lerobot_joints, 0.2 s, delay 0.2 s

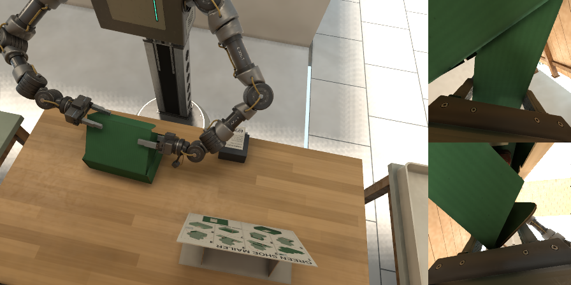R joints 45 43 -66 105 -28 20 39, 475 -49 215, 4 98 -20, -99 1 -16, 60. L joints 45 44 -78 86 -13 49 -1, 491 116 165, 0 -100 0, 70 0 71, 80. Torso joints 803. Base. Camera 953 451 1144, -46 -6 -88, -23 97 5
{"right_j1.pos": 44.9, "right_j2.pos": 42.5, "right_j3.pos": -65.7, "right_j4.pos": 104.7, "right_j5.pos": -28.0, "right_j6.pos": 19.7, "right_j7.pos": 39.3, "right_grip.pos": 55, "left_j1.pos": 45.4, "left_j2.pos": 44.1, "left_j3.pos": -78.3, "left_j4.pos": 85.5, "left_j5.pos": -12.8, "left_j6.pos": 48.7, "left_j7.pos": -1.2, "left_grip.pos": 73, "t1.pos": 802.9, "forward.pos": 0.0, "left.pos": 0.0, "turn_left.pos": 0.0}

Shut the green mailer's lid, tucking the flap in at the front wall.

{"right_j1.pos": 44.8, "right_j2.pos": 41.7, "right_j3.pos": -66.4, "right_j4.pos": 101.8, "right_j5.pos": -27.3, "right_j6.pos": 20.3, "right_j7.pos": 34.8, "right_grip.pos": 41, "left_j1.pos": 45.4, "left_j2.pos": 44.4, "left_j3.pos": -78.2, "left_j4.pos": 85.3, "left_j5.pos": -13.0, "left_j6.pos": 49.1, "left_j7.pos": -0.9, "left_grip.pos": 97, "t1.pos": 802.8, "forward.pos": 0.0, "left.pos": 0.0, "turn_left.pos": 0.0}
